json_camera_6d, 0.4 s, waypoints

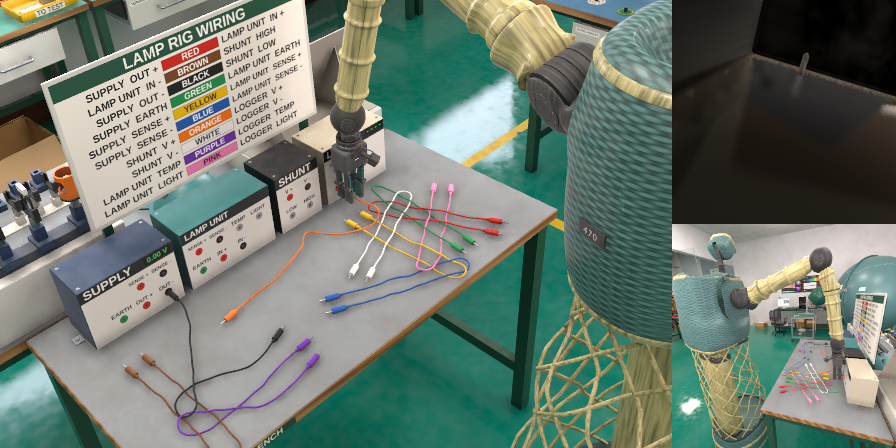R 38 -87 2096, 4 75 66, 73 -47 49, 24. Base. Camera 2064, -8 -78 -62
{"arm": {"position": [0.038, -0.087, 2.096], "rotation": [-0.680, -0.460, 0.571, 0.732, -0.470, 0.494], "gripper": 0.024}, "base": [0.000, 0.000, 0.000]}

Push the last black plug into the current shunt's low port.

{"arm": {"position": [-0.007, -0.090, 1.948], "rotation": [-0.681, -0.451, 0.577, 0.731, -0.471, 0.494], "gripper": 0.024}, "base": [0.000, 0.000, 0.000]}
